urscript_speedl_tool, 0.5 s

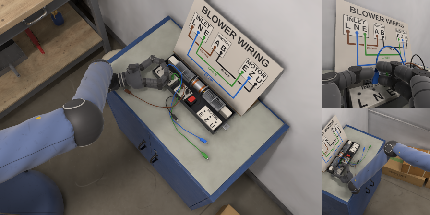R 28 1105 592, 97 -4 23, 23 -4 -97, 4, tips 0 -15 158, 15 9 160, -15 14 161. Base. Camera 1184, 0 93 36, 100 0 0

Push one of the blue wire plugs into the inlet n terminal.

speedl(in_tool([-0.015, -0.003, 0.003, 0.00, -0.01, -0.09]), a=5)
rq_move(255)
set_thumb([0.000, 0.000, 0.000])
set_index([0.000, 0.000, 0.000])
set_middle([0.000, 0.000, 0.000])
set_base([0.000, 0.000, 0.000])
